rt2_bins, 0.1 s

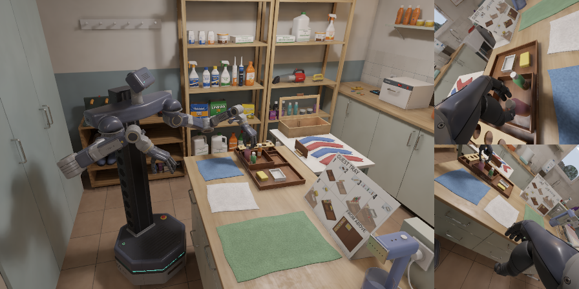R 422 -160 203, 0 0 -100, 64 76 0, 68, tips 15 6 124, 21 88 126, 4 88 125, -12 89 122, -28 91 109. L 489 474 116, 0 0 -100, -100 1 0, 26, tips 15 -26 124, 24 -67 126, 6 -67 126, -10 -40 66, -22 -39 60. Base. Camera 1373 -888 927, -58 69 -45, 76 65 1

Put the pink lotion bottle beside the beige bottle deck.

0 128 128 128 128 128 128 76 128 128 128 128 128 128 128 128 128 128 128 128 128 128 128 128 128 128 128 128 128 208 128 128 128 128 129 128 128 129 128 128 128 128 128 128 128 128 128 128
